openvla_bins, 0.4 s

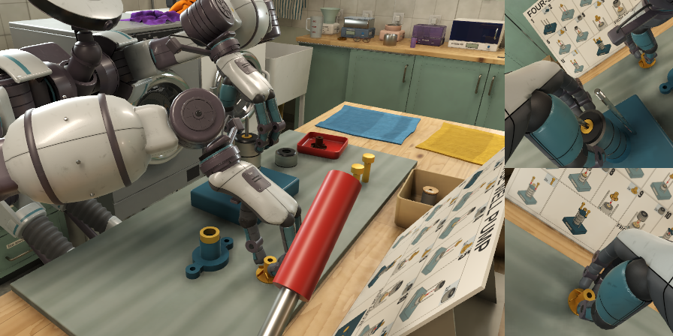R 27 146 672, 2 91 42, 82 22 -52, 15, tips 22 41 153, 34 78 154, 9 74 154. L -9 -61 846, -1 90 44, -81 -26 52, 55, tips 21 -19 153, 33 -95 155, 9 -94 155. Camera 1374, 1 -90 -44

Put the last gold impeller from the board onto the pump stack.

128 128 128 128 128 128 0 128 132 127 127 124 127 128 125 127 130 78 105 128 128 128 164 128 137 128 128 119 128 128 118 128
